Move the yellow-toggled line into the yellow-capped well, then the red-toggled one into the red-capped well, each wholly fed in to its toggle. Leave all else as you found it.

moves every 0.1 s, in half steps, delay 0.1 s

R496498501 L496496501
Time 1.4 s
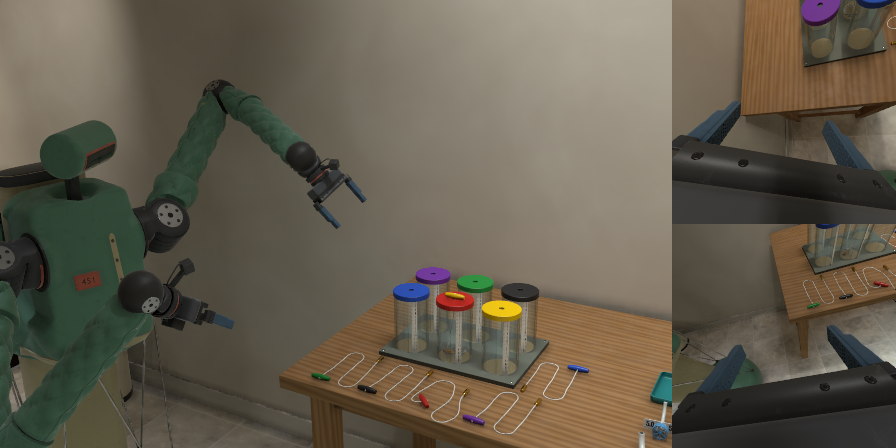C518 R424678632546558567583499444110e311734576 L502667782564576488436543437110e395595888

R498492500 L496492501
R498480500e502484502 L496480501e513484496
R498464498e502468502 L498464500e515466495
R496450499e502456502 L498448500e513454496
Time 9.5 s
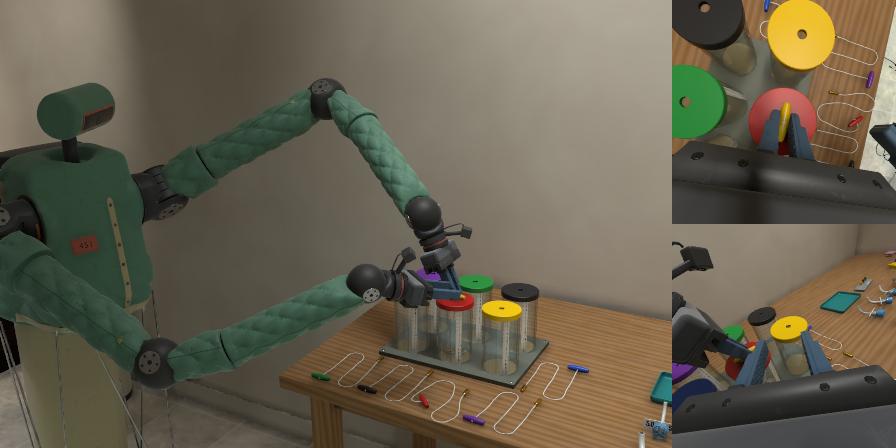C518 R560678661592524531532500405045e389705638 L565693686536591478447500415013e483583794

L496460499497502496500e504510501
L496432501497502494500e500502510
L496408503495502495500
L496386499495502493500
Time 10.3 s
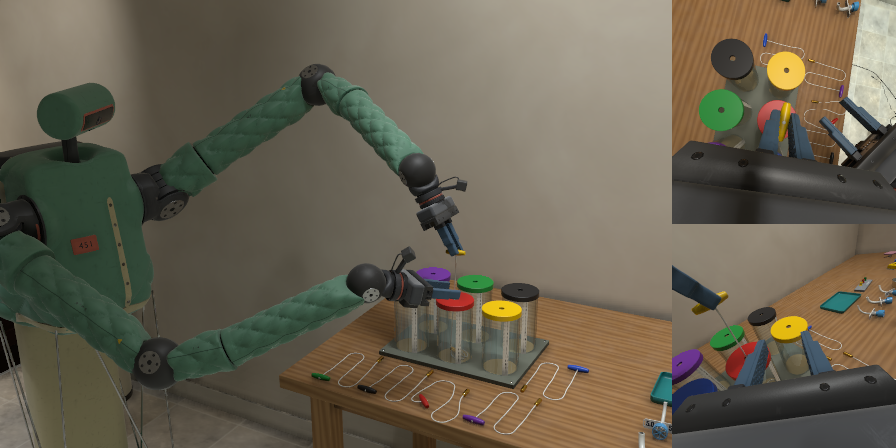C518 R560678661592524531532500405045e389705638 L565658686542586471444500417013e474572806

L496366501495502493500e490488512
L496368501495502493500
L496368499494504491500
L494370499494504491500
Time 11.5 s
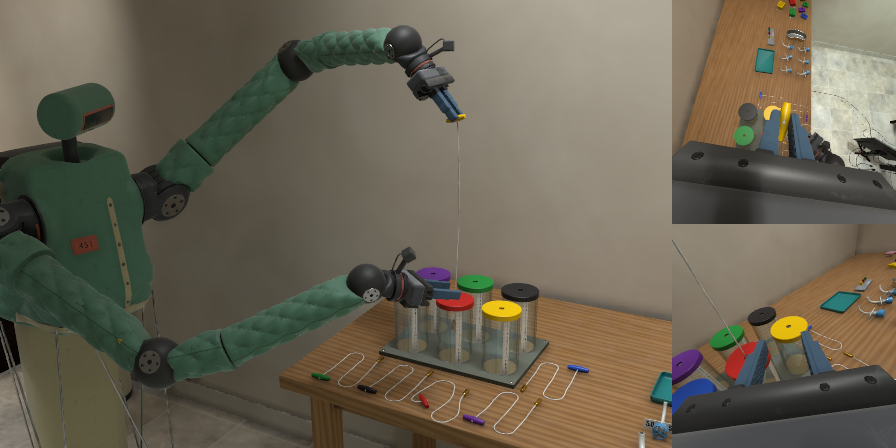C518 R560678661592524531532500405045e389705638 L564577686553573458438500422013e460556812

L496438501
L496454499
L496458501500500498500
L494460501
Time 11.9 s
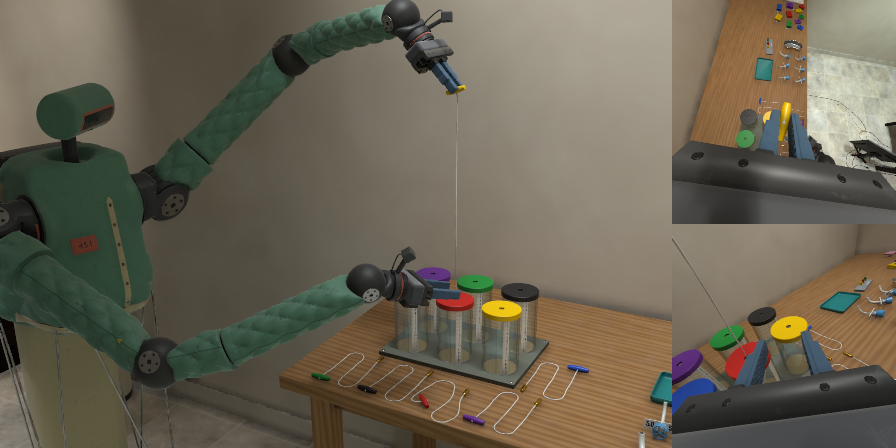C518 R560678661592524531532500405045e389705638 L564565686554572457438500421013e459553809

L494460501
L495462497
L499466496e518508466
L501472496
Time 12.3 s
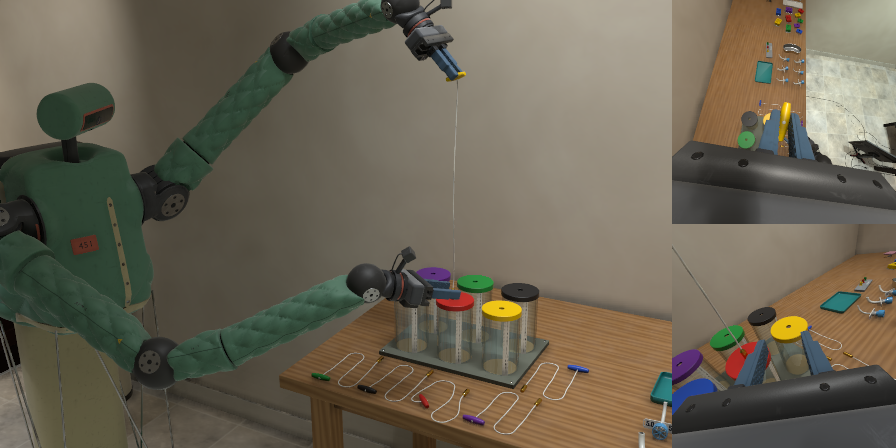C518 R560678661592524531532500405045e389705638 L564558686555572457438500422013e458552806

L505478495
L507486493
L508492490
L508496488
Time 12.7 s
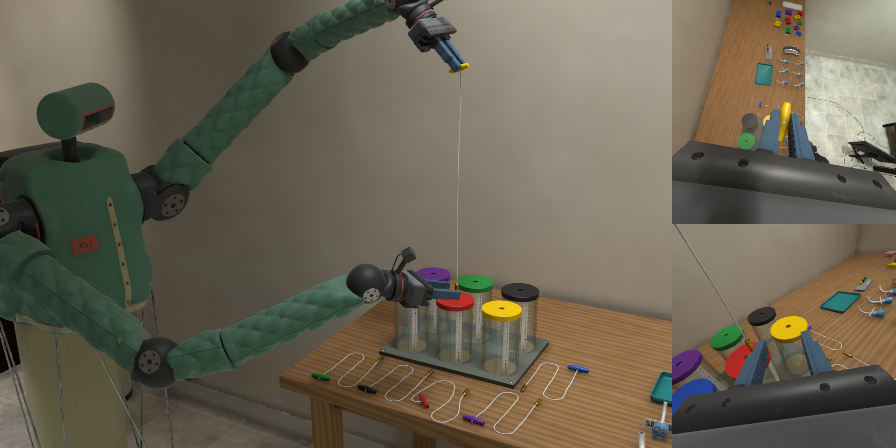C518 R560678661592524531532500405045e389705638 L566555685555572457438500421013e459552803

L510496486
L511496484
L515496483
L517494483
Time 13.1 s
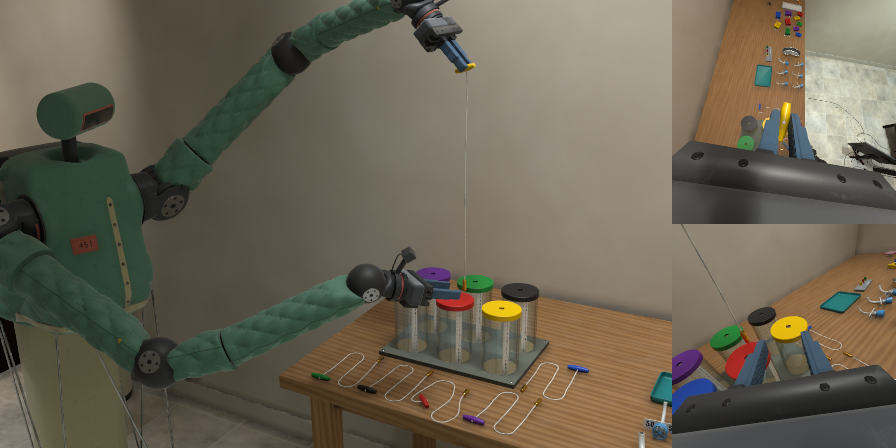C518 R560678661592524531532500405045e389705638 L569555681555572457438500422013e460552798

L519496480e533530449
L520496478e541540446
L525498479
L522496478
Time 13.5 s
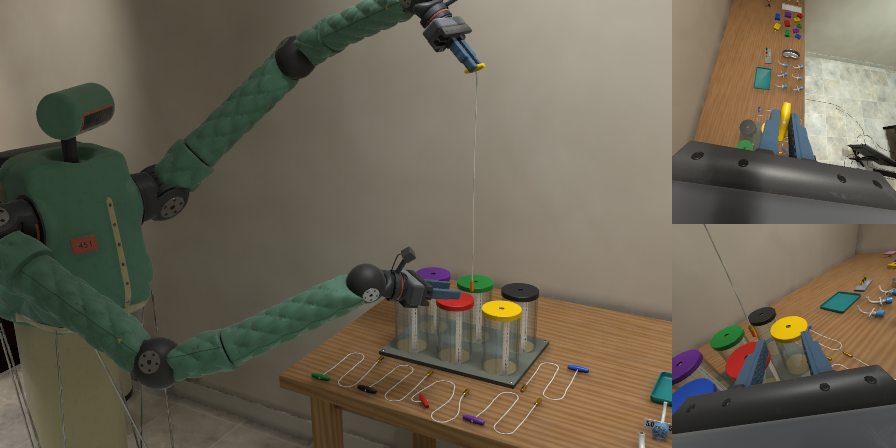C518 R560678661592524531532500405045e389705638 L575555677554572457438500422013e465556791

L519494480
L517494481
L515494483
L514496485
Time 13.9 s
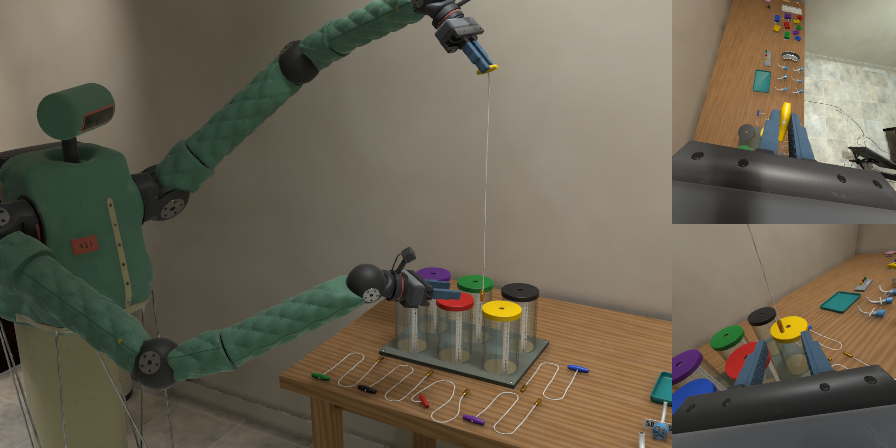C518 R560678661592524531532500405045e389705638 L580554673555572457438500422013e466557783

L514498487
L510496490
L506496491
L504498491
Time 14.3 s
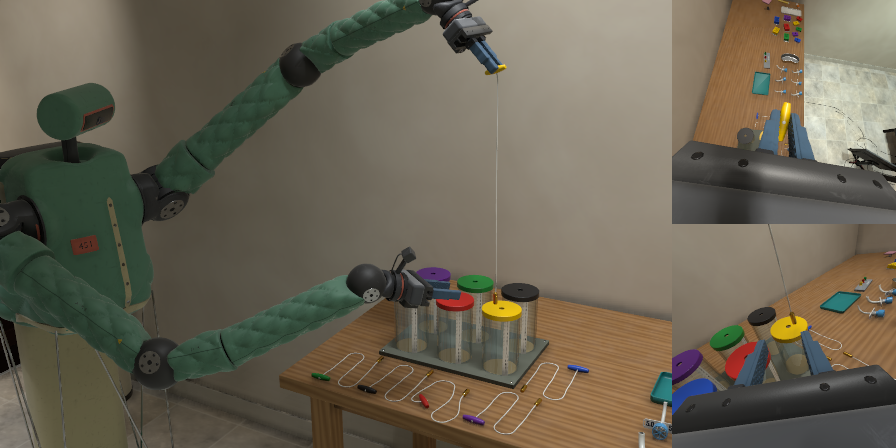C518 R560678661592524531532500405045e389705638 L584555670555572457438500422013e467558778

L503502493
L501504496
L500504498
L498502498
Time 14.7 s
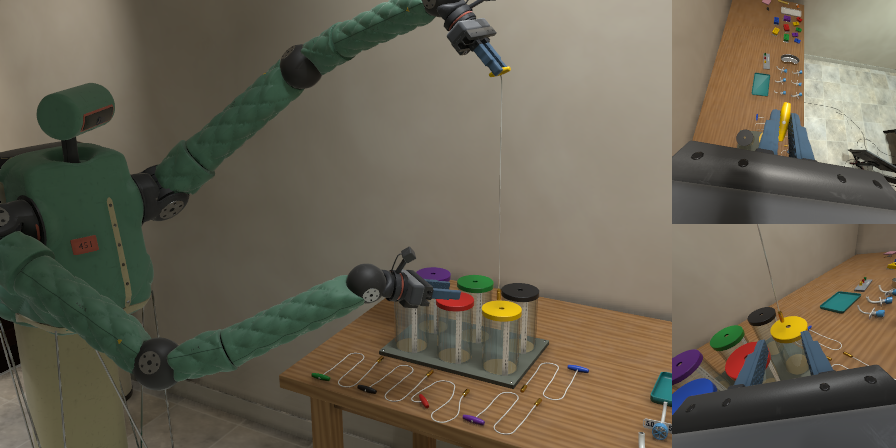C518 R560678661592524531532500405045e389705638 L585556669555572457438500422013e468559776

hold
hold
hold
hold
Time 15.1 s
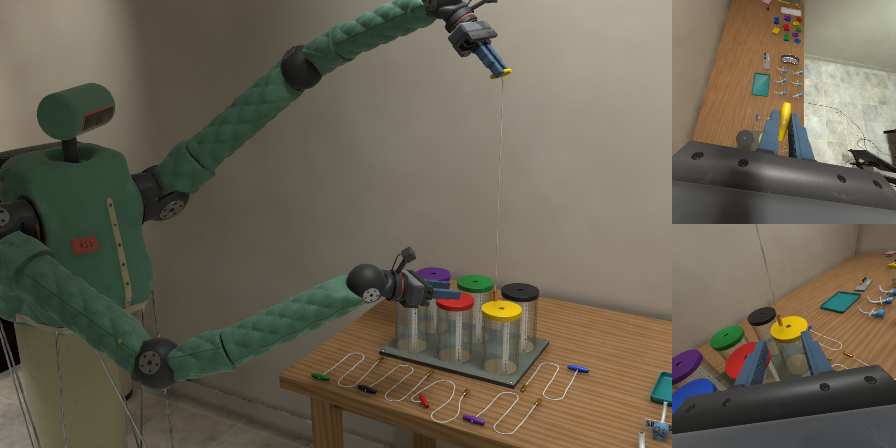C518 R560678661592524531532500405045e389705638 L586557669555572457438500422013e468559776

hold
L494496501
L492496503
hold
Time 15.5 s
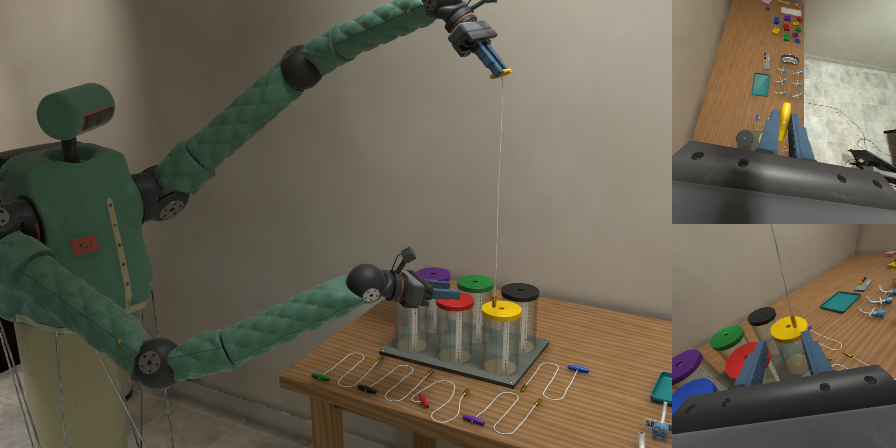C518 R560678661592524531532500405045e389705638 L586557669555572457438500422013e468559777

hold
hold
hold
hold
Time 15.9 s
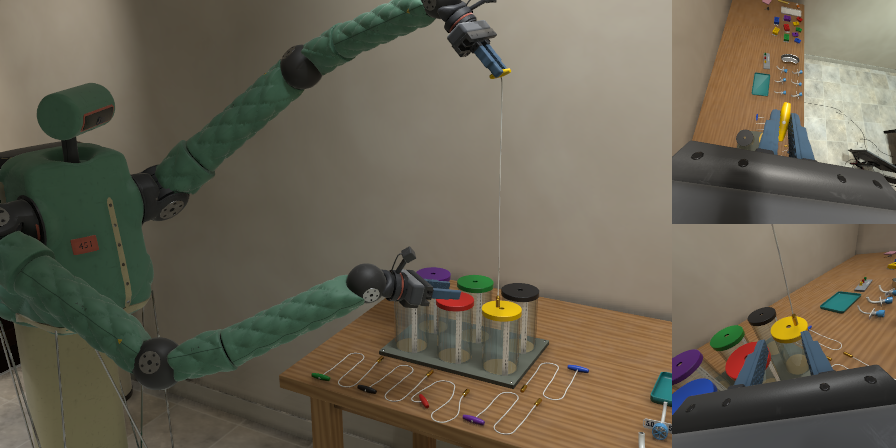C518 R560678661592524531532500405045e389705638 L585557669555572457438500422013e468559777

hold
hold
hold
hold
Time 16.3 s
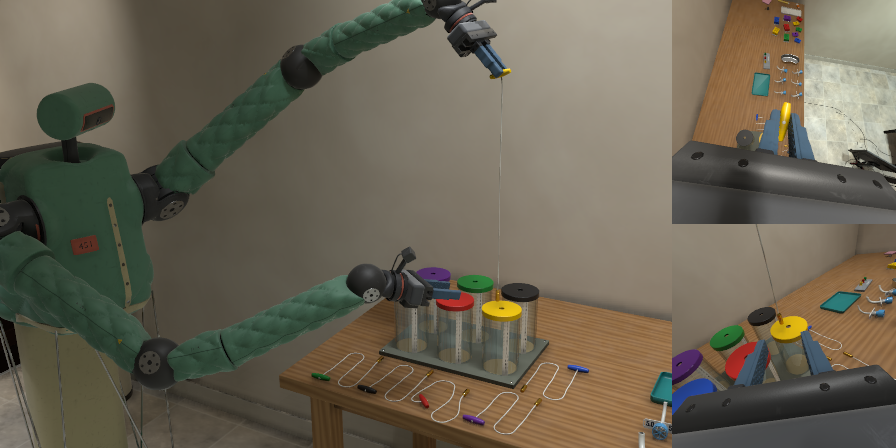C518 R560678661592524531532500405045e389705638 L585557669555572457438500422013e468559777

hold
hold
hold
hold
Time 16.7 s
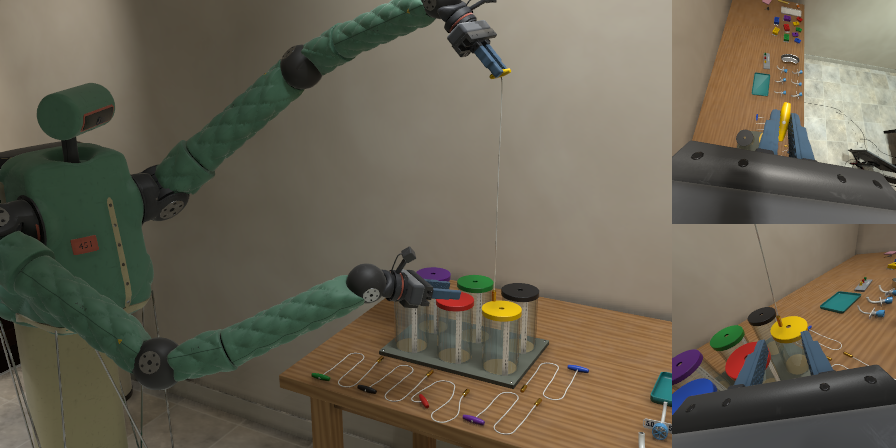C518 R560678661592524531532500405045e389705638 L585557669555572457438500422013e468559777

hold
hold
hold
hold
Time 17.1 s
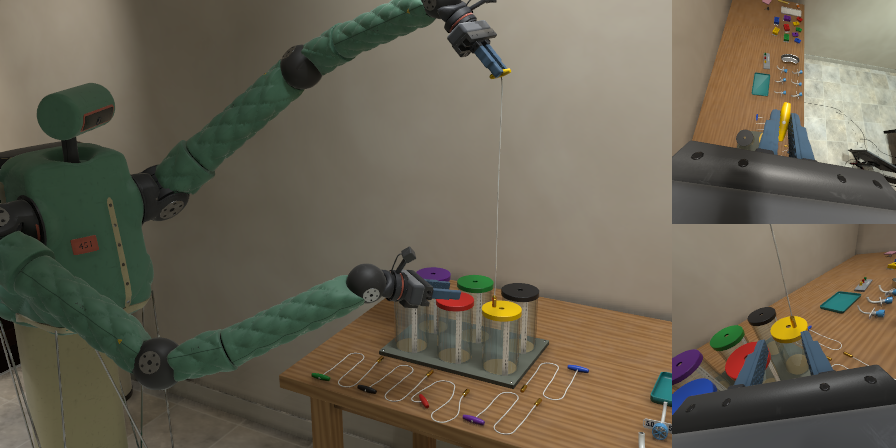C518 R560678661592524531532500405045e389705638 L585557669555572457438500422013e468559777

hold
hold
hold
hold
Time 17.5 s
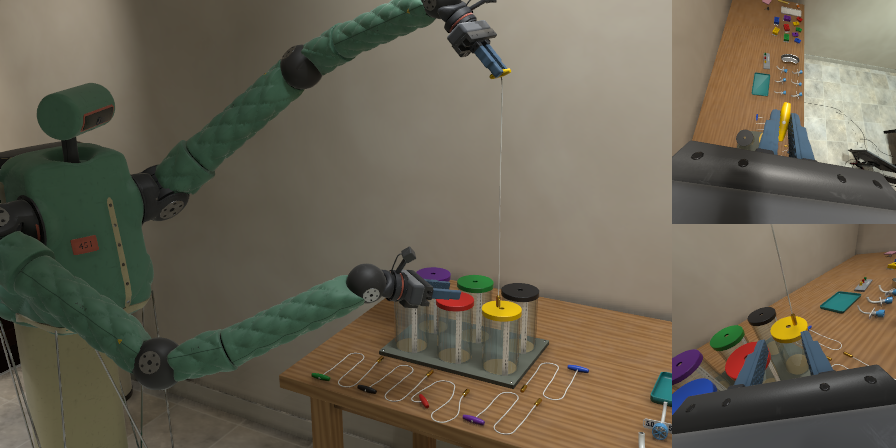C518 R560678661592524531532500405045e389705638 L585557669555572457438500422013e468559777

hold
hold
hold
hold
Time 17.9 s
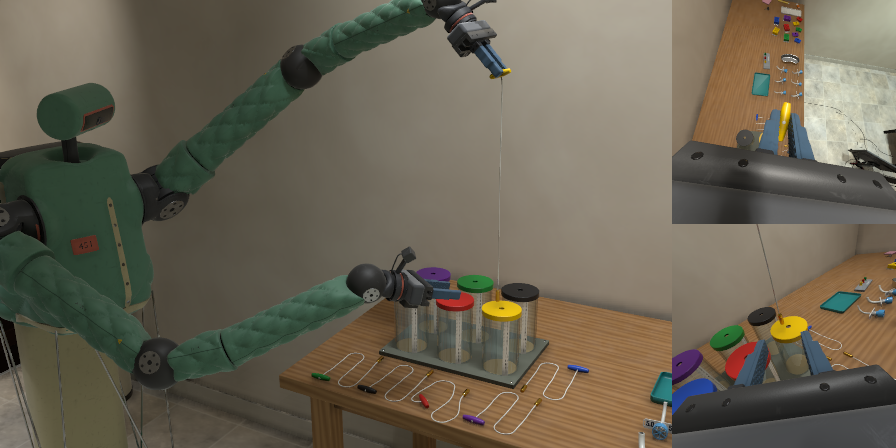C518 R560678661592524531532500405045e389705638 L585557669555572457438500422013e468559777

hold
hold
hold
hold
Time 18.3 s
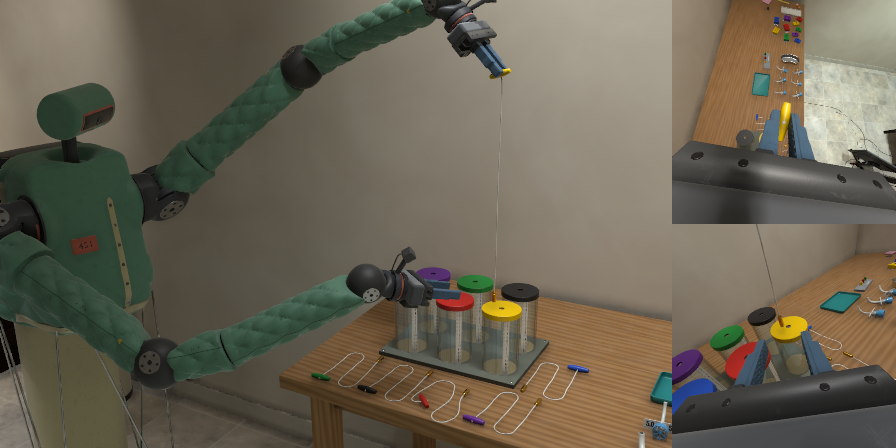C518 R560678661592524531532500405045e389705638 L585557669555572457438500422013e468559777

hold
hold
hold
hold
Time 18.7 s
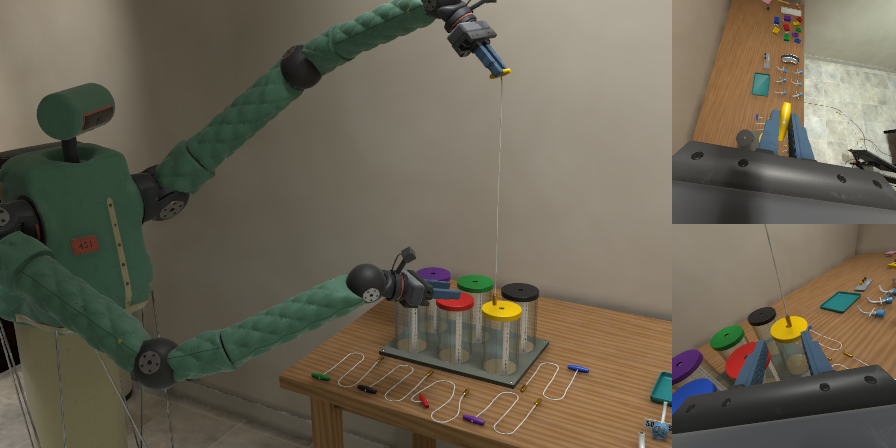C518 R560678661592524531532500405045e389705638 L585557669555572457438500422013e468559777

hold
hold
hold
hold
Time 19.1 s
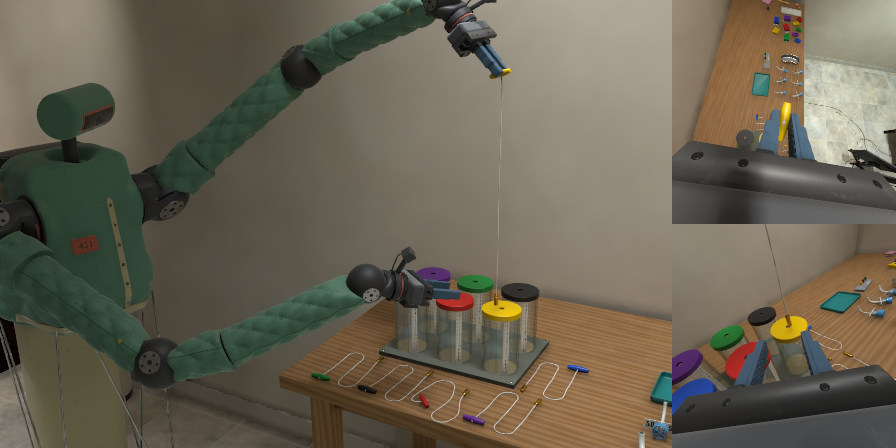C518 R560678661592524531532500405045e389705638 L585557669555572457438500422013e468559777

hold
hold
hold
hold
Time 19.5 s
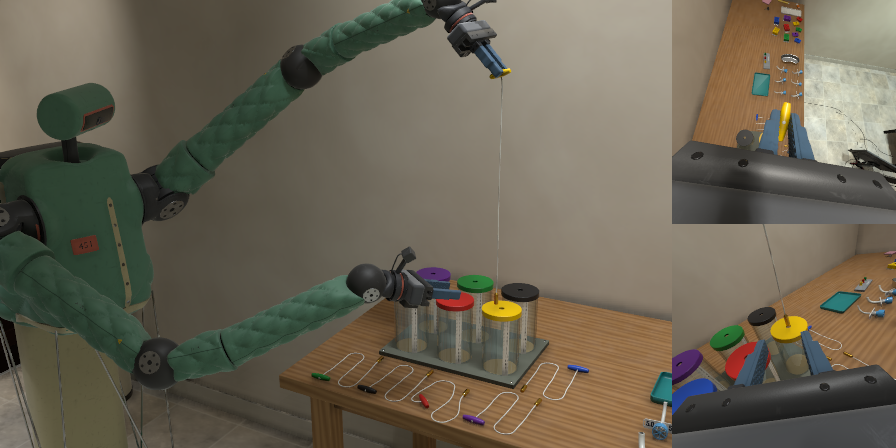C518 R560678661592524531532500405045e389705638 L585557669555572457438500422013e468559777

hold
hold
hold
hold
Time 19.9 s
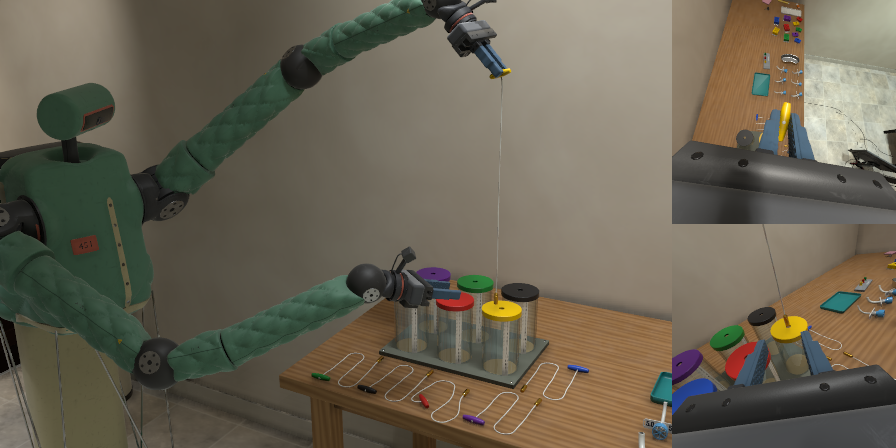C518 R560678661592524531532500405045e389705638 L585557669555572457438500422013e468559777

hold
hold
hold
hold
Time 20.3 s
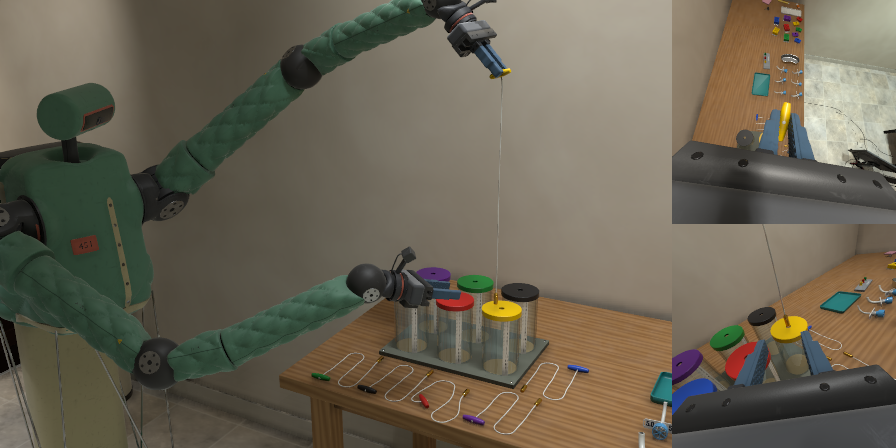C518 R560678661592524531532500405045e389705638 L585557669555572457438500422013e468559777

hold
hold
hold
hold
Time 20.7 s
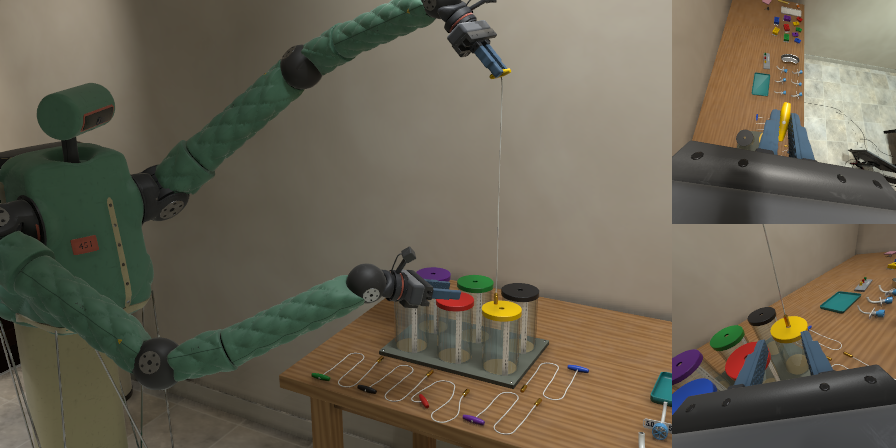C518 R560678661592524531532500405045e389705638 L585557669555572457438500422013e468559777

hold
hold
hold
hold
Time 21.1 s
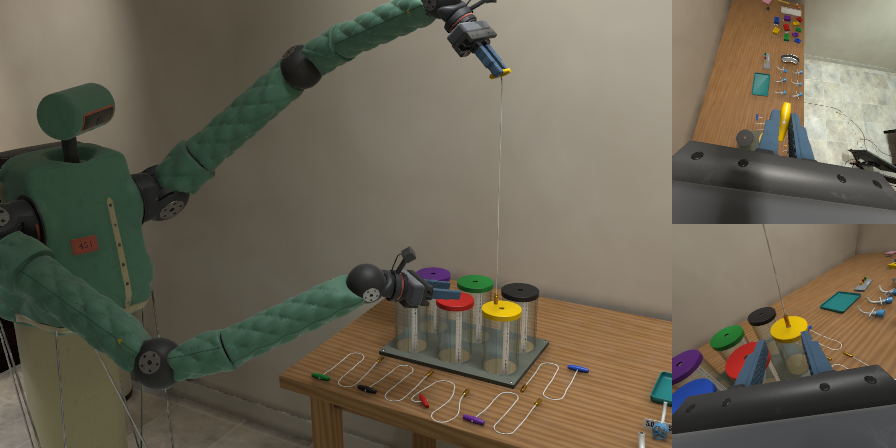C518 R560678661592524531532500405045e389705638 L585557669555572457438500422013e468559777

hold
hold
hold
hold
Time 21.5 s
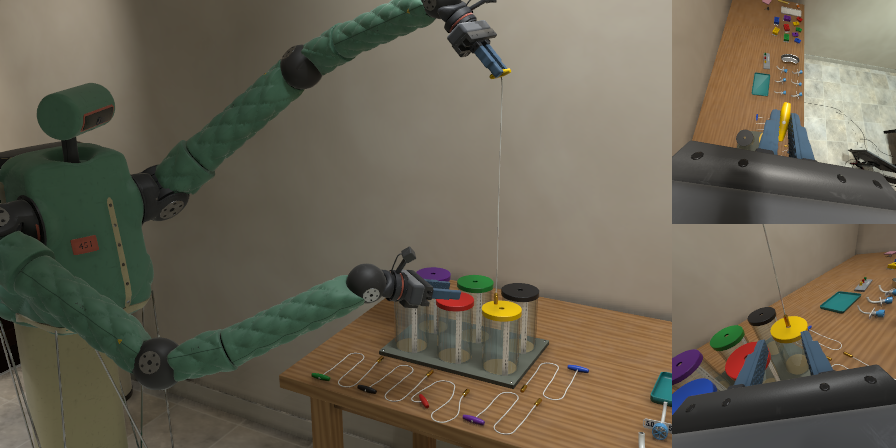C518 R560678661592524531532500405045e389705638 L585557669555572457438500422013e468559777

hold
hold
hold
hold
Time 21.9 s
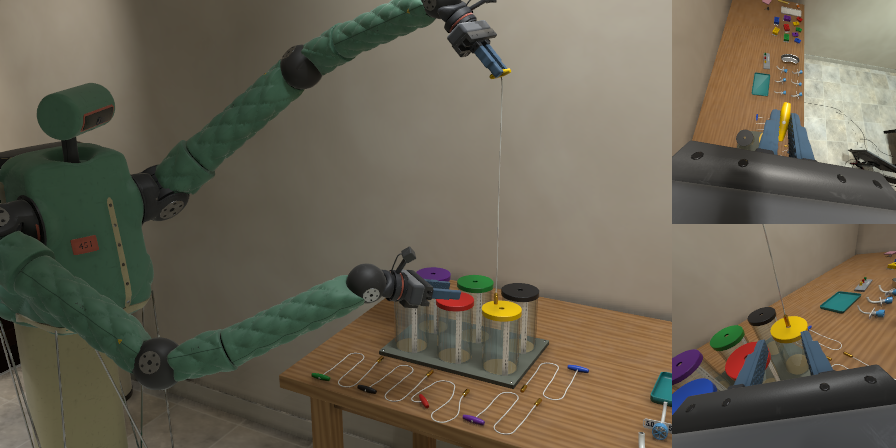C518 R560678661592524531532500405045e389705638 L585557669555572457438500422013e468559777

hold
hold
hold
hold
hold
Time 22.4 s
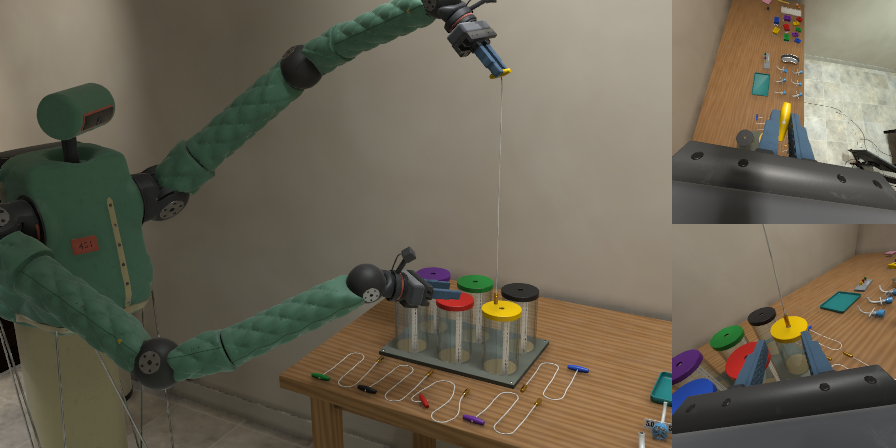C518 R560678661592524531532500405045e389705638 L585557669555572457438500422013e468559777

hold
hold
hold
hold
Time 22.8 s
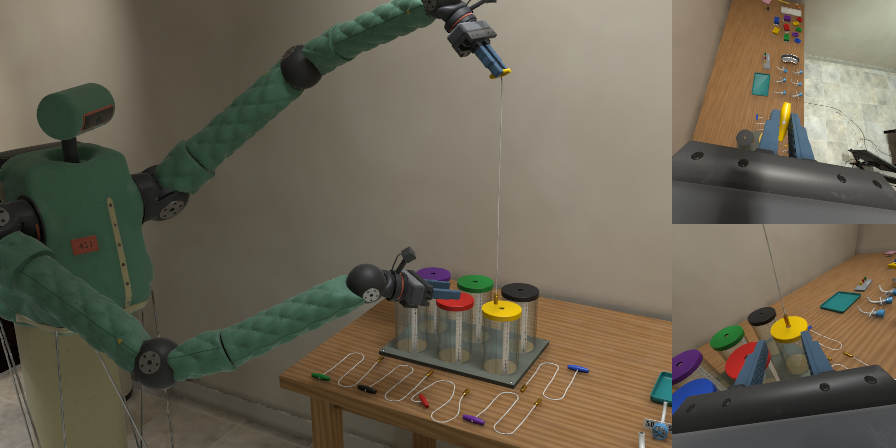C518 R560678661592524531532500405045e389705638 L585557669555572457438500422013e468559777

hold
hold
hold
hold
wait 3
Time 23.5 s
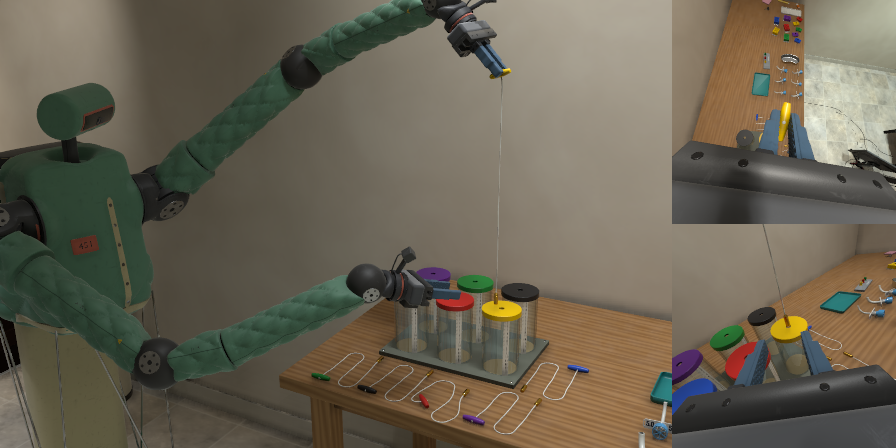C518 R560678661592524531532500405045e389705638 L585557669555572457438500422013e468559777

hold
hold
hold
hold
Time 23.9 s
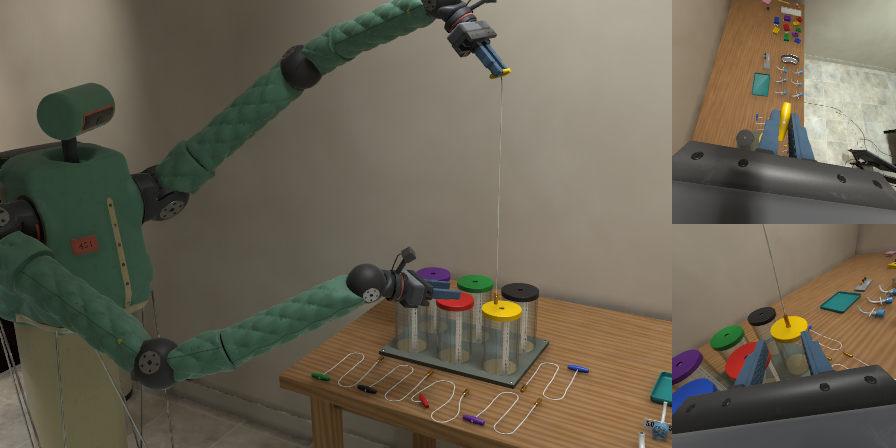C518 R560678661592524531532500405045e389705638 L585557669555572457438500422013e468559777

hold
hold
hold
hold
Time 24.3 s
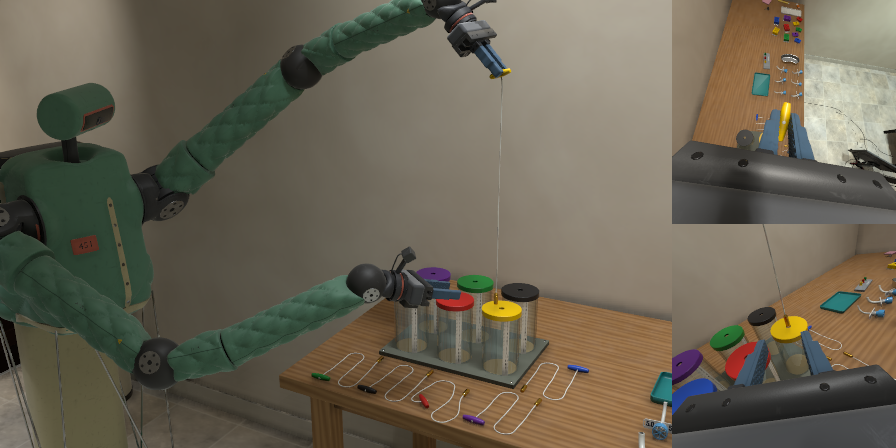C518 R560678661592524531532500405045e389705638 L585557669555572457438500422013e468559777

hold
hold
hold
hold
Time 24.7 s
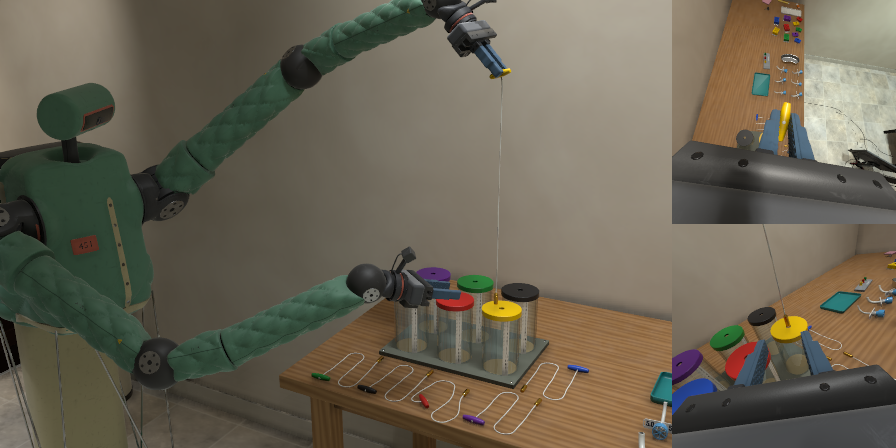C518 R560678661592524531532500405045e389705638 L585557669555572457438500422013e468559777

hold
hold
hold
hold
hold
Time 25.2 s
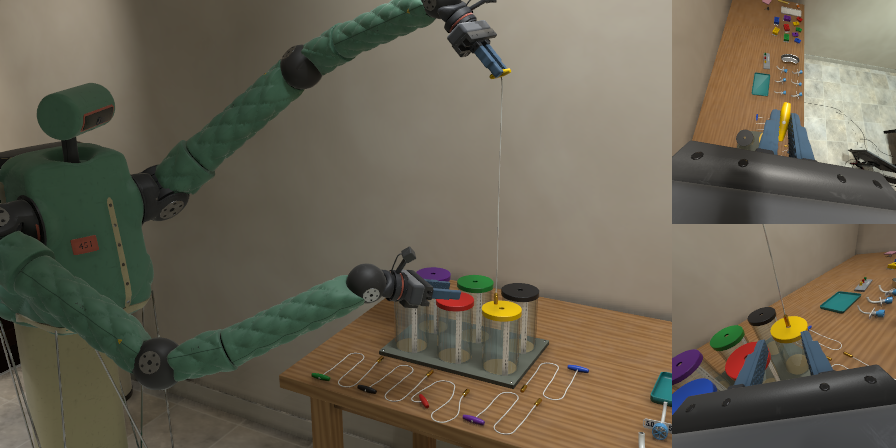C518 R560678661592524531532500405045e389705638 L585557669555572457438500422013e468559777

hold
hold
L498496500
L500496502
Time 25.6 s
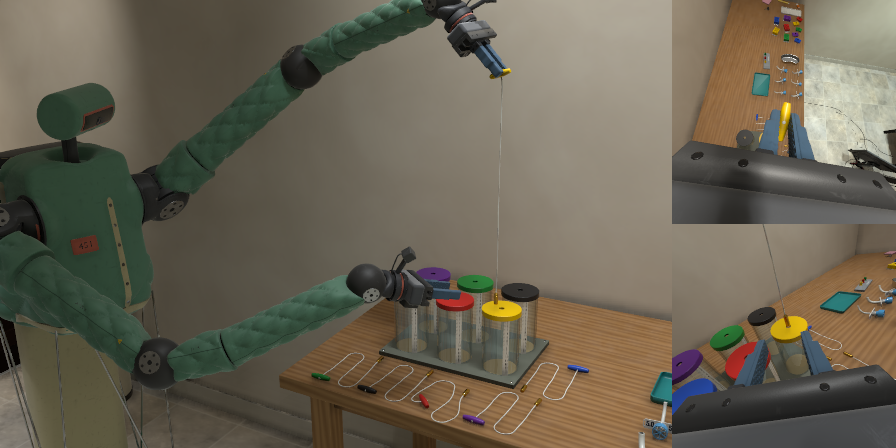C518 R560678661592524531532500405045e389705638 L586556669555572457438500422013e468559777

L500498502
L500500502
L500502502
L501504504
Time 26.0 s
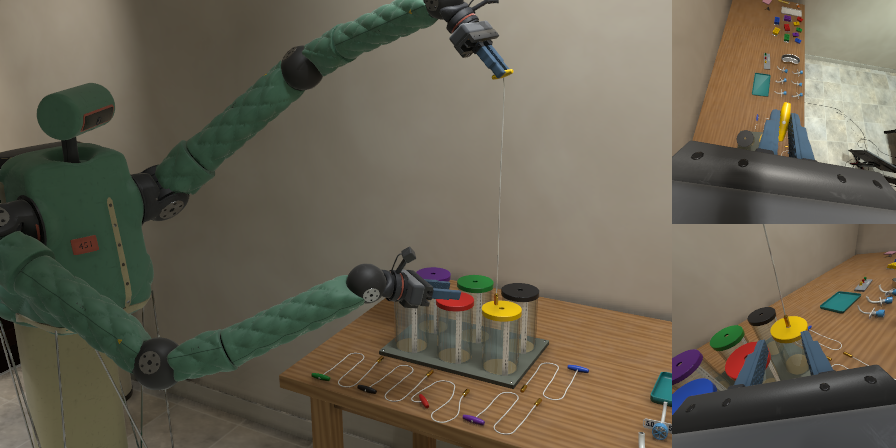C518 R560678661592524531532500405045e389705638 L587557669555572457438500422013e468559776

L501506504
L501508504
L500506502
L500504502
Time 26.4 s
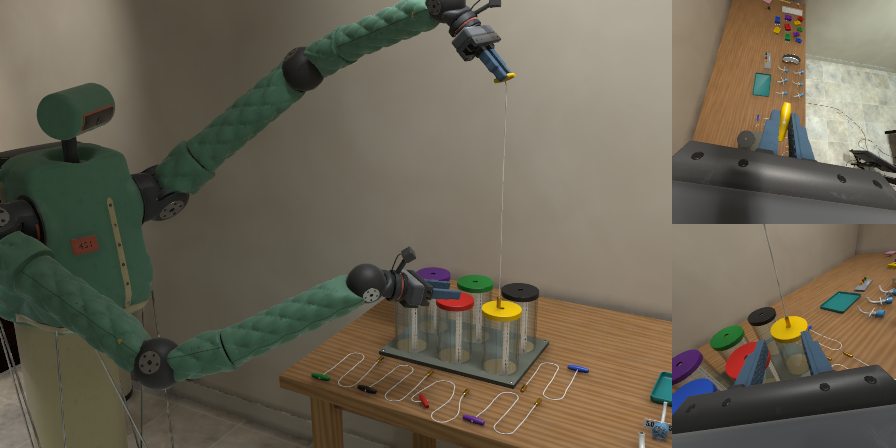C518 R560678661592524531532500405045e389705638 L588560670555572457438500421013e469560777

L500502502
L500502502
L500498502
L498498502
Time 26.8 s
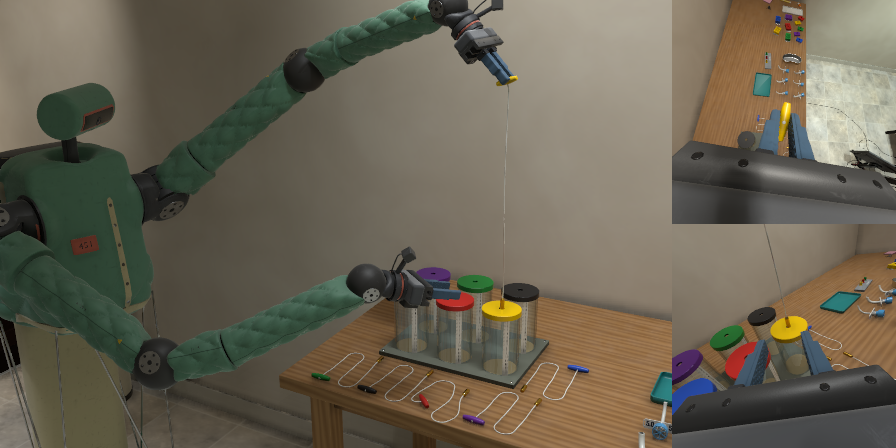C518 R560678661592524531532500405045e389705638 L590561670555572457438500422013e470561777

L494502501
L492508501
L490514500
L490520500e523528490
